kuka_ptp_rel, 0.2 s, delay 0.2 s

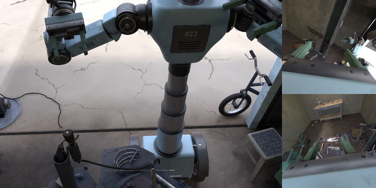R joints 3 61 62 139 -90 90 19, 317 -401 541, 90 23 -36, 24 -97 -2, 70. L joints 68 38 -13 142 -96 69 40, 302 77 629, 43 -90 -7, -89 -44 13, 110. Torso joints 449. Camera 909 -221 989, -68 3 -73, 4 100 0

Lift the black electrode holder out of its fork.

R: PTP_REL {A1 -3.57, A2 -1.74, A3 -6.27, A4 -1.71, A5 -6.65, A6 -2.11, A7 -1.84}
L: PTP_REL {A1 0.01, A2 -0.03, A3 -0.06, A4 -0.04, A5 -0.05, A6 0.00, A7 -0.02}
